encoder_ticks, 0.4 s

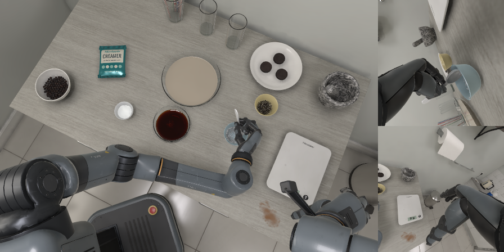R joints 92 45 -67 84 -113 80 -121, 619 4 406, 0 0 -100, 100 0 0, 96, tips 17 -13 122, 29 106 123, 6 107 125, -18 107 121. L joints 20 13 -36 66 -48 -82 27, 592 287 85, -8 90 -42, -100 -8 2, 0, tips 17 -40 123, 24 -56 124, 6 -54 123, -14 -43 57. Torso joints 716. Camera 364 108 1053, 6 23 -97, 95 -32 -1
3091,2562,1290,3005,762,2959,673,96,17,-13,122,29,106,123,6,107,125,-18,107,121,2280,2199,1636,2800,1506,1111,2361,0,17,-40,123,24,-56,124,6,-54,123,-14,-43,57,716

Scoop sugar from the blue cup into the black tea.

3091,2562,1289,3005,762,2960,673,96,17,-13,122,29,106,124,6,107,125,-18,107,121,2309,2194,1636,2756,1521,1128,2371,0,18,-52,119,24,-49,122,6,-49,120,-13,-42,57,716
